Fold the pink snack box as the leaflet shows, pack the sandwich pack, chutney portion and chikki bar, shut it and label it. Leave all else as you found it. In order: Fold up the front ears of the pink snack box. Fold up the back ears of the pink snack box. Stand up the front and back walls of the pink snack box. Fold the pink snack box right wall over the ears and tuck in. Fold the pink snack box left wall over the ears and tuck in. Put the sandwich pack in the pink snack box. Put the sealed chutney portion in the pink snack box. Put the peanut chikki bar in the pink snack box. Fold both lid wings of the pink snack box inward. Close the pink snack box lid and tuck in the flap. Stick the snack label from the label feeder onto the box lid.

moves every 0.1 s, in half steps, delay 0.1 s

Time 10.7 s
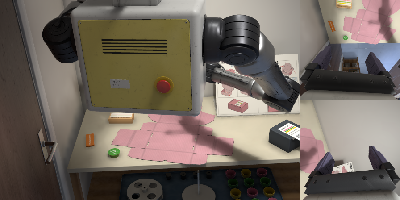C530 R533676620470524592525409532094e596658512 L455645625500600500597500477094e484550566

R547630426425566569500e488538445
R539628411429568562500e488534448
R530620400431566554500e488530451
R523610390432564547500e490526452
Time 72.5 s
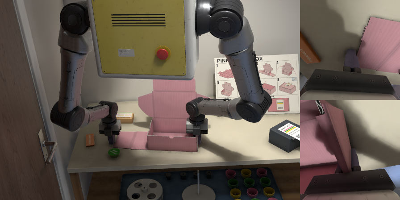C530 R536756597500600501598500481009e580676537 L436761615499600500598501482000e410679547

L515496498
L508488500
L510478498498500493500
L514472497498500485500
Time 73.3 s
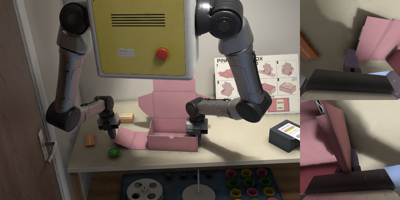C530 R536756597500600501598500481009e580676537 L440752615520598496596480482000e406678544

L546478491493498458500
L553488489494500459540
L556504489493500466540
L549514491495498473540
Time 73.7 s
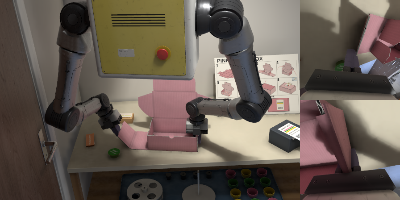C530 R536756597500600501598500481009e580676537 L449749613545589491587454484000e407678544

L539516493498498485540
L537518493500500494540
L538502491501500501540
L530472495503500508535
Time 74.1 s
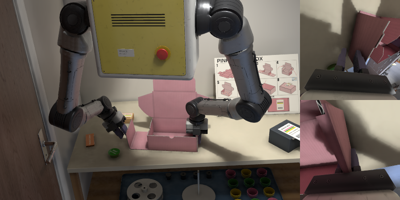C530 R536756597500600501598500481009e580676537 L456750612551586490584448484032e410679544

L530456495502500513500
L542458493502500513500
L553466489503500514500e532508486
L563474488503500514500
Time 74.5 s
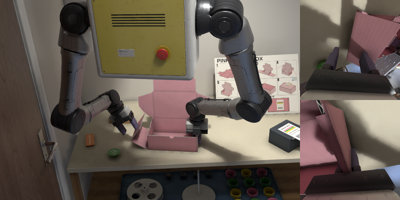C530 R536756597500600501598500481009e580676537 L464742610542590492589457483057e413680541

L583482484502500515500
L591490484502500518500
L582502485505500521500
L562512489505500524460
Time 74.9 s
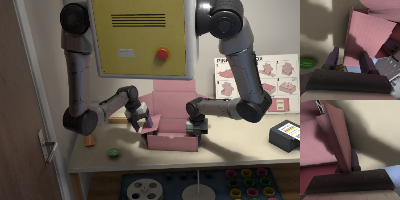C530 R536756597500600501598500481009e580676537 L482739607530595494594469482058e425682541

L535524492504500522460
L517532497504500522460
L504536498504500522500
L500536500504500520460
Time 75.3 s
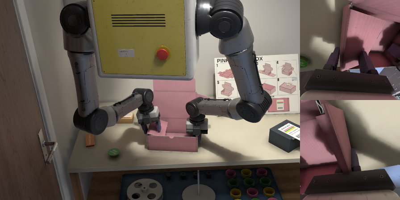C530 R536756597500600501598500481009e580676537 L487745606513599497597486482045e433683543

L494536500502500515500
L497538497502500513500
L497530497503500511500
L494528497503500508500
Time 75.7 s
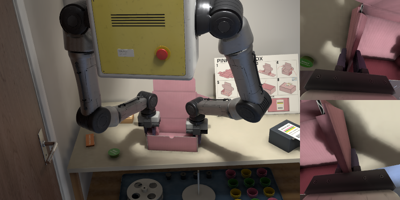C530 R536756597500600501598500481009e580676537 L483750607500600500598500482017e434683545

L493530496
L490532496
L490532496
L491530498499500501494
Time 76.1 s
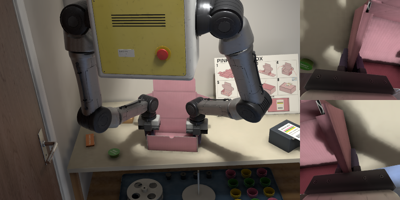C530 R536756597500600501598500481009e580677537 L483754607500600501598500482014e434683546

L490528499
L492530500
L492534500
L493534499
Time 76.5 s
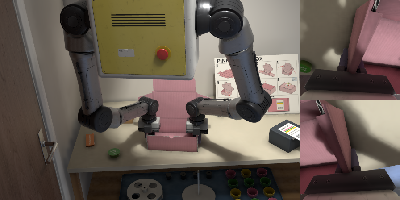C530 R536756597500600501598500481009e580676537 L483756607499600500598501482013e435683546

hold
L493534499
L493534499500500500496
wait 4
L493534499501500501504
hold
hold
L493516499
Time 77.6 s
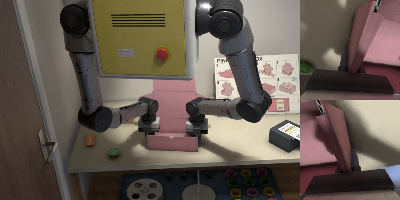C530 R536756597500600501598500481009e580676537 L483756607499600500598501482012e435683546

L493500499
L493498499
hold
L496500499
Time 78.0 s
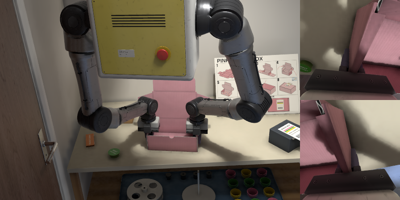C530 R536756597500600501598500482009e580677537 L482756607499600500598501482009e435683546

L496502499
L496512499
L497522500
L496532499
L496538499
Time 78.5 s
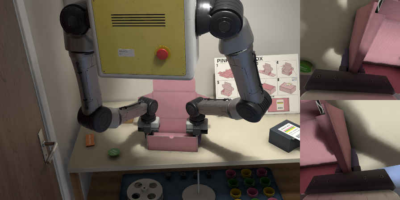C530 R536756597500600501598500482009e580676537 L482756607499600500598501482009e435683546

L496538499499500501500
hold
hold
hold
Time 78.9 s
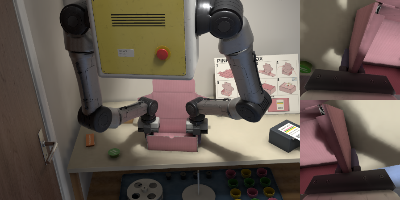C530 R536756597500600500598500482009e580676537 L482756607499600501598501482009e435683546

hold
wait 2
R500514497499500501521 L497538497499500501521
hold
hold
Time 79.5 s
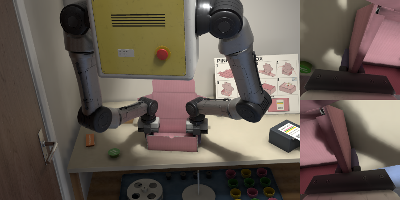C530 R536756597500600500598500482009e580676537 L482756607499600501598501482009e435683546

hold
hold
hold
hold
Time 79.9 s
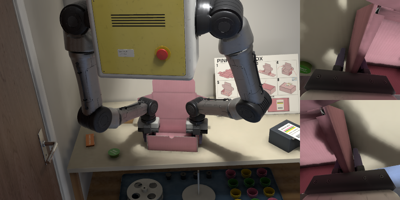C530 R536756597499600501598501482029e580676537 L482756607500600501598501482030e435683546

hold
hold
hold
R503490497e509496502 L496516496
R503462497e520492499 L496494496
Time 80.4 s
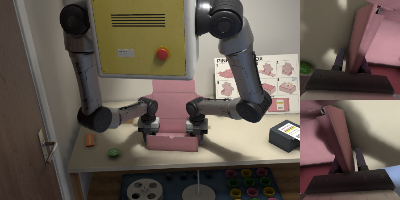C530 R536755597499600500598501482030e581676537 L482756607499600501598501482030e435683546

R501430499e528488496 L497462497
R500410497500500500500e534484493 L500430500500500500540
R506402500506502505500e543480486 L499418501500500500540
R511402500510502512500 L500420500500500500540
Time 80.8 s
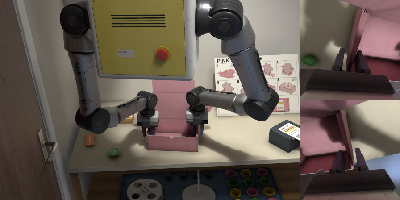C530 R537737597498600502598502481030e589673535 L482744607499600501598501482030e433683543

R522406496512502514500 L500436500500500500540
R528408496513502515470 L500454500499500501540
R537410496512502517500 L500476500499500501540
R541412494512504517500 L500492500500500500535
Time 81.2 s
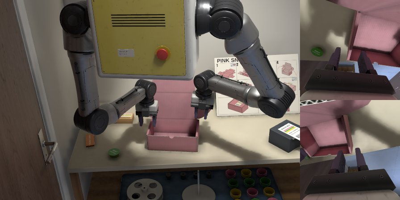C530 R542717596487599512597515481030e601667528 L482733607498600500598502482058e432683542

R544414494513504515500
R544414494513502515500
R545412498513502515500
R543412504515502516500
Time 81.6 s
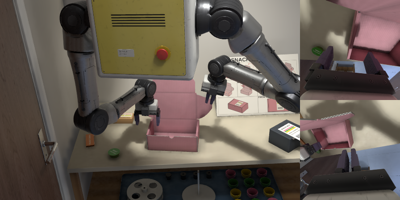C530 R552698595477595521594527480001e613658522 L482733607499600500598501482084e432683542

R536418523513502518500
R529428548512502517500
R514450576513504515500
R501474591513504515500
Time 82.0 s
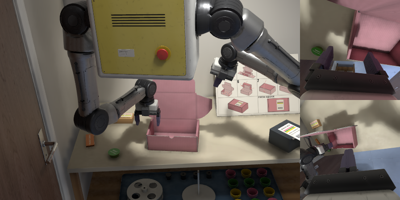C530 R558683605467589531590540482000e619652524 L482733607499600500598501482084e432683542

R492490580515502516500
R494494560513502515500
R498498528509502508500
R499500510
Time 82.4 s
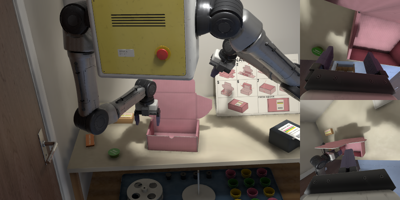C530 R557681618459583539585550484000e616655530 L482733607499600500598501482084e432683542

hold
hold
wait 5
L499500501
L486496506499494499500e504500493
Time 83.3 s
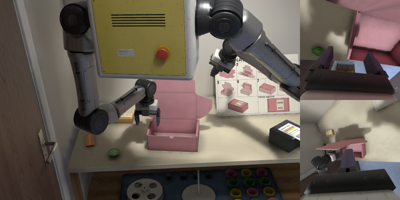C530 R557681618459582539585550485000e616655529 L482733607499600500598501482084e432683542

L465490514500484497500e506498484
R499500501 L444486519500476497500e507498474
L427486520501472499500e510498471
L427488514500472500500e510498471
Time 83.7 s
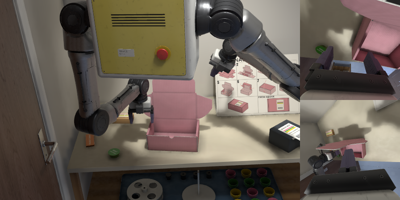C530 R556681618459582539585550485000e616655530 L471730611501600500600499497084e434682538

L439492507499478501500e506496479
L466496501499488501500e504498487
hold
hold
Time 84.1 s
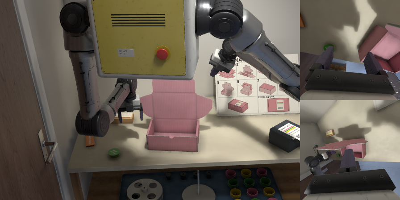C530 R556682618459582539585550484000e616655530 L463729611500600499600500508084e435682535

hold
hold
L490502510500516500500
L482502519500530500500
L473502529500536500500
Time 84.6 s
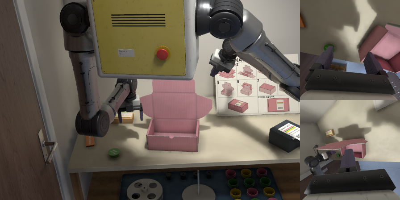C530 R557681618459582539585550484000e616655530 L461730613500600500600500500084e431682537

L472504534500538500500
L469504537501538499500
L467504535500538500500
L469504537500536500500
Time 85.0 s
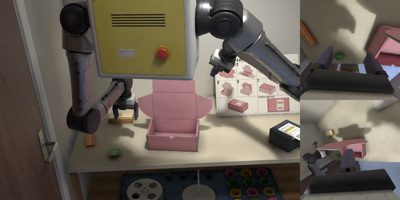C530 R556681618459582539585550485000e616655530 L455730620500600500596500473084e421682546

L470506538500536500500
L473506541500538500500
L473506541500538500500
L479506543500536500500
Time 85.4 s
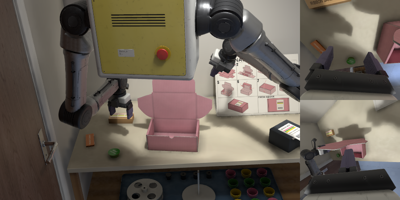C530 R556681618459582539585550485000e616655530 L449732628500600500585500447084e413680556

L483506545500536500500
L488508546500536500500
L490508546501538499500
L496508545501538499500
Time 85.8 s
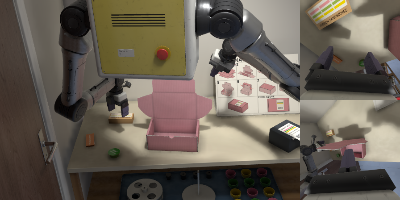C530 R556681618459582539585550485000e616655530 L446733638500600500567500426084e409677566

L498508547500536500500
L499508548500536500500
L502510548500538500500
L503510547500538500500
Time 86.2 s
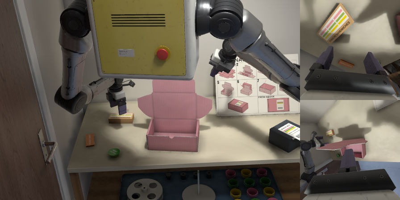C530 R556681618459582539585550484000e616655530 L445735648500600500544500410084e409674577

L503510547500536500500
L500512547500536500500
L500518544501536499500
L500526535501538499500
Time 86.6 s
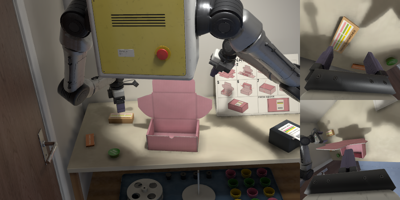C530 R556681618459582539585550484000e616655530 L446738658500600499518500402084e412671588

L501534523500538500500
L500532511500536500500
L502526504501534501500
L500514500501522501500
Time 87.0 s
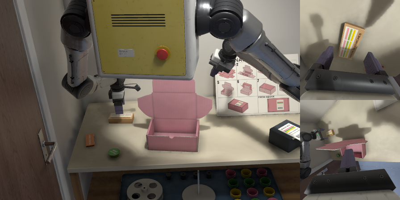C530 R557681618459582539585550484000e616655530 L446744662500600500491500400084e414669593

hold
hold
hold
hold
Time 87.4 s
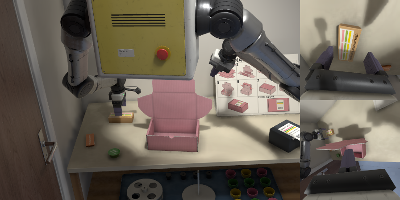C530 R556681618459582539585550485000e616655530 L446746662500600500484500401084e414669593

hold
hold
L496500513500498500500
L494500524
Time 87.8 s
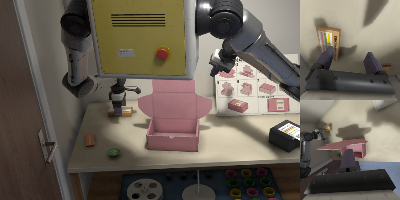C530 R556681618459582539585550485000e616655530 L446746662500600500484500401084e415668594

R501500501 L494498530499496499500
L495500526
L498500514500498500500
hold
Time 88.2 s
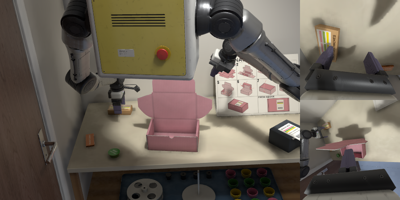C530 R557682618459582539585550485000e616655530 L445746668500600499487499401084e418666598

hold
hold
L499500501
hold
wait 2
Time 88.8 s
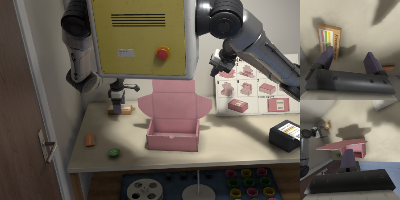C530 R557682618459582539585550485000e616655530 L445745668500600500487500401084e418666598

L498500517
L494500538500502500500
L494498560
L493500567500502500500
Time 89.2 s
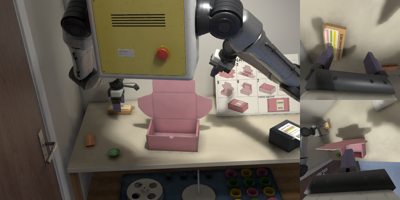C530 R557682618459582539585550484000e616655530 L443746675500600500486500401084e423663605

L494500557500502500500
L496498543
L497498521
hold
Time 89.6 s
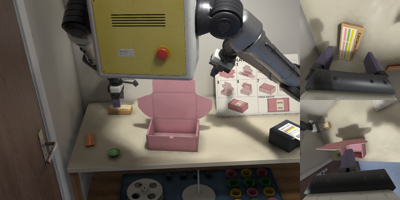C530 R557681618459582539585550485000e616655530 L443745685501600500485500401084e436651619

hold
hold
hold
hold
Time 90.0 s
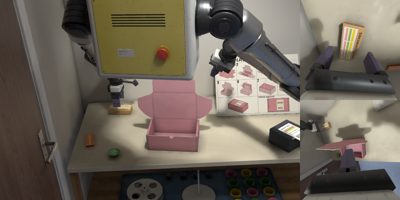C530 R557682618459582539585550485000e616655530 L443745685500600500485500401084e436651619

L499500499500502500500
hold
hold
hold
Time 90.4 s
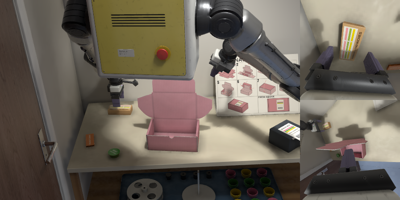C530 R557682618459582539585550485000e616655530 L442745684500600500484500401084e436651619

L503502500
R501500496 L503502497 B501501500
R501500490 L504500493 B504501501
R499500486 L498500487 B507501502
R504500481500502500500 L505500486 B509502502
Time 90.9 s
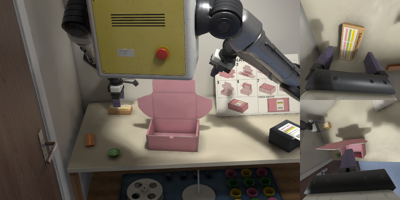C530 R556682618459582539585550485000e617655530 L442746684500600499484499401084e432655617

R502500477 L505498483 B510502502
R502500472 L506500476500502500500 B512502503
R504500469 L506502473 B514503504
R502500469499502501500 L505500474 B515503504
